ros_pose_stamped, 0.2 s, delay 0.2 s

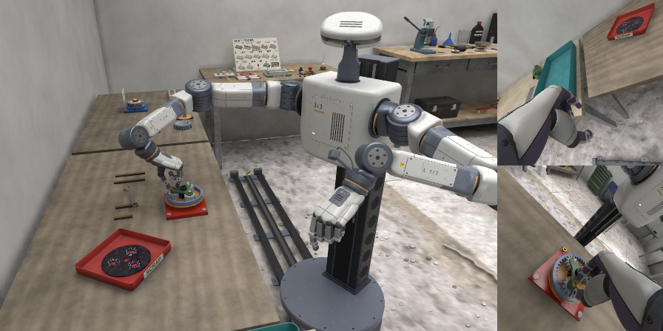R 544 -330 89, 0 1 -100, -94 33 1, 6, tips 15 31 124, 15 62 126, 7 43 71, -10 41 62, -22 40 56. L 495 276 162, 0 0 -100, -99 17 0, 32, tips 15 -14 124, 15 -79 126, 6 -43 74, -9 -40 66, -21 -39 60. Base. Camera 1109 682 705, -61 -67 -44, -74 67 -1
right_pose: {position: {x: 0.5438, y: -0.3299, z: 0.0886}, orientation: {x: -0.579, y: 0.816, z: 0.007, w: 0.003}}
right_gripper: {position: 0.0065}
right_thumb: {thumb_x: 0.0155, thumb_y: 0.0314, thumb_z: 0.1239}
right_index: {index_x: 0.0152, index_y: 0.0625, index_z: 0.1256}
right_middle: {middle_x: 0.0068, middle_y: 0.0434, middle_z: 0.0708}
right_ring: {ring_x: -0.0099, ring_y: 0.0409, ring_z: 0.0618}
right_little: {little_x: -0.0219, little_y: 0.0395, little_z: 0.0563}
left_pose: {position: {x: 0.4950, y: 0.2764, z: 0.1624}, orientation: {x: 0.643, y: -0.765, z: 0.000, w: 0.001}}
left_gripper: {position: 0.0319}
left_thumb: {thumb_x: 0.0146, thumb_y: -0.0143, thumb_z: 0.1244}
left_index: {index_x: 0.0150, index_y: -0.0792, index_z: 0.1256}
left_middle: {middle_x: 0.0060, middle_y: -0.0432, middle_z: 0.0740}
left_ring: {ring_x: -0.0095, ring_y: -0.0402, ring_z: 0.0658}
left_little: {little_x: -0.0211, little_y: -0.0389, little_z: 0.0598}
base: {forward: 0.0000, left: 0.0000, turn_left: 0.000}

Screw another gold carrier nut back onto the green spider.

right_pose: {position: {x: 0.5435, y: -0.3322, z: 0.0898}, orientation: {x: -0.891, y: 0.455, z: -0.001, w: -0.002}}
right_gripper: {position: 0.0067}
right_thumb: {thumb_x: 0.0155, thumb_y: 0.0321, thumb_z: 0.1239}
right_index: {index_x: 0.0149, index_y: 0.0624, index_z: 0.1256}
right_middle: {middle_x: 0.0058, middle_y: 0.0433, middle_z: 0.0725}
right_ring: {ring_x: -0.0099, ring_y: 0.0408, ring_z: 0.0647}
right_little: {little_x: -0.0217, little_y: 0.0399, little_z: 0.0578}
left_pose: {position: {x: 0.4946, y: 0.2762, z: 0.1627}, orientation: {x: 0.643, y: -0.766, z: 0.000, w: 0.001}}
left_gripper: {position: 0.0321}
left_thumb: {thumb_x: 0.0148, thumb_y: -0.0138, thumb_z: 0.1249}
left_index: {index_x: 0.0150, index_y: -0.0794, index_z: 0.1257}
left_middle: {middle_x: 0.0060, middle_y: -0.0433, middle_z: 0.0740}
left_ring: {ring_x: -0.0095, ring_y: -0.0404, ring_z: 0.0657}
left_little: {little_x: -0.0209, little_y: -0.0389, little_z: 0.0599}
base: {forward: -0.0001, left: 0.0000, turn_left: 0.000}
